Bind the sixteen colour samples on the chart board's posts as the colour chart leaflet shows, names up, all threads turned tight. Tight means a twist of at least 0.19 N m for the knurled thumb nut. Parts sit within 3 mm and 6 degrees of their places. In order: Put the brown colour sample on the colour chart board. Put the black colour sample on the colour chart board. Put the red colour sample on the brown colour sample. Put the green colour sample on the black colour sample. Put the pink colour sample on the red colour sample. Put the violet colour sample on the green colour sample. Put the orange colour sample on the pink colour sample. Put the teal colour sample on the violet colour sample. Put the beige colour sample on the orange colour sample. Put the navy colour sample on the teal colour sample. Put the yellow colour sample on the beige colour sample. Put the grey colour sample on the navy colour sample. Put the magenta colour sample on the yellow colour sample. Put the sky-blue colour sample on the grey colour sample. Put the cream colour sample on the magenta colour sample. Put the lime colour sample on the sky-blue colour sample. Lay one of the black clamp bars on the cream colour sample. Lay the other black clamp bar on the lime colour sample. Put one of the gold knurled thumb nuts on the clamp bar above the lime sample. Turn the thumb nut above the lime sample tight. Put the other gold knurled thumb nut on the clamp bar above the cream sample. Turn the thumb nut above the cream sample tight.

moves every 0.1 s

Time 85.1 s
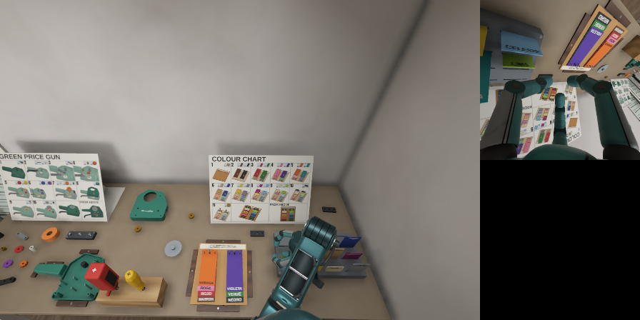C543 R532674328454585526413451504028t500477652i519511653m481511652e508646264 E445543

R552475515496475468500
R552480515494474468500
R548490515492474468500
R540499514492475470500
R525504509493480476500
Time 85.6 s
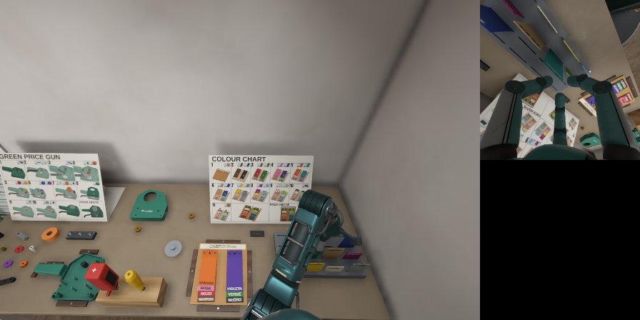C543 R558669334499600502407500463028t500477652i519511653m481511652e511639275 E445543

R512506505494485482500
R504505502496490488500
R500503501498494493500
R500502501
hold
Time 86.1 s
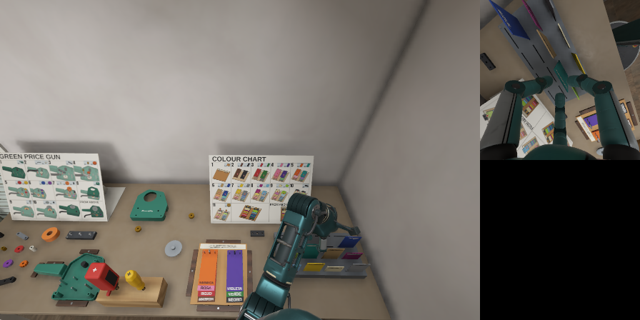C543 R561671335515599497413512451028t500477652i519511653m481511652e508641274 E445543

hold
R499500500
hold
hold
hold
hold
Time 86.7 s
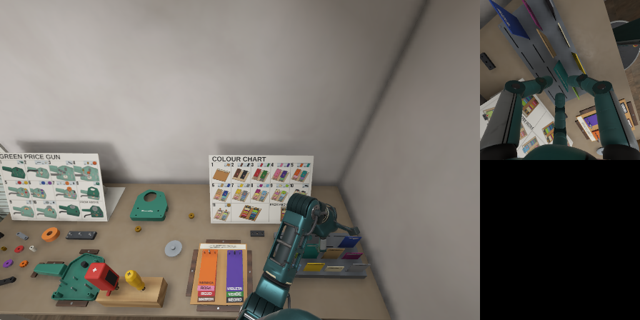C543 R561671335515599497413512451028t500477652i519511653m481511652e508641274 E445543

R500507500t500504500i495497500m504498500
R500514501499500500500
R499518501t500504500i495497500m504497500
R499517501499499500500t500504500i495497500m505497500
R499514500t500504500i495497500
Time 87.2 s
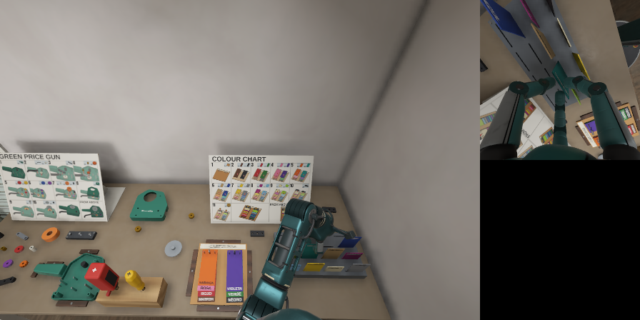C543 R560678335515599496414511450016t500483652i513508653m486508653e507642273 E445543

R500509500t500504500i495497500m505497500
Rt500504501i495497500m505497500
Rt500504501i495497500m505497500
Rt500505500i495497500m505497500
Rt500506499i499499499m501500499
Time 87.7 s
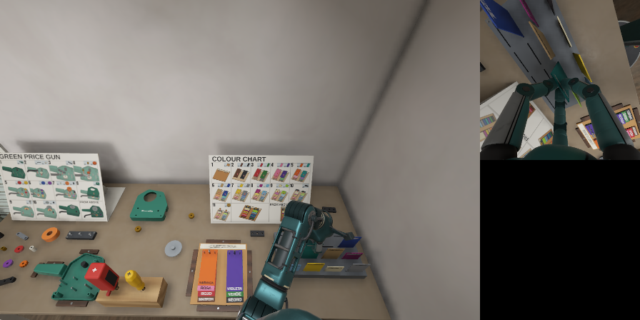C543 R560680335515599496414511450005t500489653i509505654m491505654e507642273 E445543

Rt500507499
R500499500t500504499
R500490500t500511493i480488487m518490489
R500479500499500500500t500522484i465480472m531482475
R499465497496500502500t500530476i457476457m539478462
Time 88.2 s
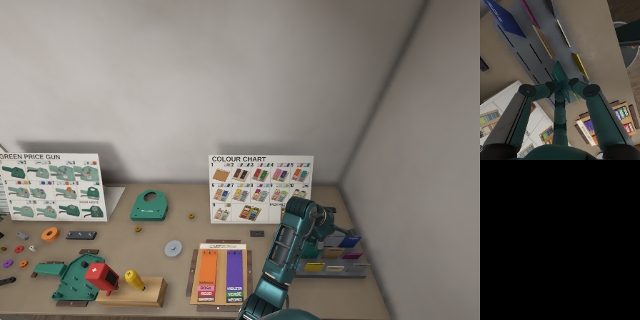C543 R560674335514599495414510450000t500494651i508505653m494503651e507642274 E445543

R497456494493502507500i459476458m536479464
R490456494497509518500i460477460m536479464
R482465496504518528500
R477484498510525532500
R472504499514529533500
